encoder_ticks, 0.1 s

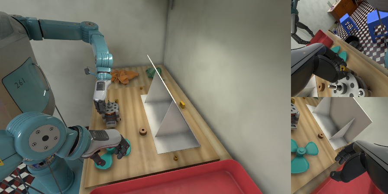R joints 76 83 -80 128 64 -49 29, 429 -308 166, 0 0 -100, 92 39 0, 32, tips 15 23 124, 24 70 125, 6 70 126. L joints 89 23 -101 102 96 -43 -27, 389 -30 112, 0 0 -100, 16 99 0, 5, tips 15 -34 124, 26 -57 127, 6 -50 124. Torso joints 317. Base. Camera 482 -544 547, 16 79 -60, 98 -20 1
2917,2998,1132,3505,2777,1488,2382,32,15,23,124,24,70,125,6,70,126,3058,2311,900,3206,3142,1554,1735,5,15,-34,124,26,-57,127,6,-50,124,317,0,0,2048

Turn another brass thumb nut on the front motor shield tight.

2917,2998,1132,3505,2777,1488,2382,32,15,24,124,24,70,125,6,70,126,3058,2309,900,3205,3143,1552,1733,0,14,-44,121,23,-47,124,6,-50,123,317,0,0,2048
